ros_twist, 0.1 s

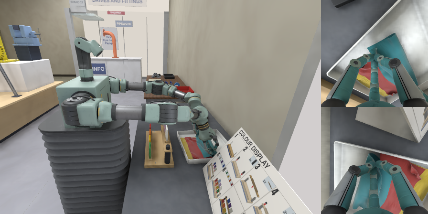R 704 -116 51, 36 -22 -91, -87 28 -41, 0, tips 0 -6 148, 9 6 149, -7 1 149. L 680 97 57, 17 -1 -98, 97 -17 17, 1, tips 0 7 148, 6 -5 149, -8 -5 149. Base. Camera 331 -830 617, 9 93 -37, 100 -9 1

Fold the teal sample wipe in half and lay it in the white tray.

right_twist: {linear: {x: -0.018, y: -0.004, z: -0.030}, angular: {x: -0.08, y: 0.04, z: 0.10}}
right_gripper: {position: 0.009}
right_thumb: {thumb_x: 0.000, thumb_y: 0.000, thumb_z: 0.000}
right_index: {index_x: 0.000, index_y: 0.000, index_z: 0.000}
right_middle: {middle_x: 0.000, middle_y: 0.000, middle_z: 0.000}
left_twist: {linear: {x: -0.015, y: 0.002, z: -0.045}, angular: {x: 0.00, y: 0.00, z: 0.00}}
left_gripper: {position: 0.007}
left_thumb: {thumb_x: 0.000, thumb_y: 0.000, thumb_z: 0.000}
left_index: {index_x: 0.000, index_y: 0.000, index_z: 0.000}
left_middle: {middle_x: 0.000, middle_y: 0.000, middle_z: 0.000}
cmd_vel: {linear: {x: 0.000, y: 0.000}, angular: {z: 0.00}}
